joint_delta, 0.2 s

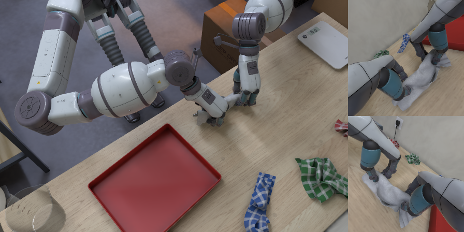R joints 109 45 -64 118 60 -81 52, 723 -68 898, -5 8 -100, 95 31 -2, 0, tips 23 44 153, 30 66 155, 6 61 154. L joints 111 45 -68 119 60 -80 54, 719 62 897, -4 -8 -100, -95 30 1, 8, tips 23 -43 153, 29 -74 155, 6 -70 154. Torso joints 279. Base. Camera 1069 -467 1790, -41 29 -87, 58 82 0

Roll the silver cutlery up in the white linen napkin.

R506498503496507496497500t500512496i500490496m500497498 L511499498496509499498492t500487496i500509497m500505498 B500500500
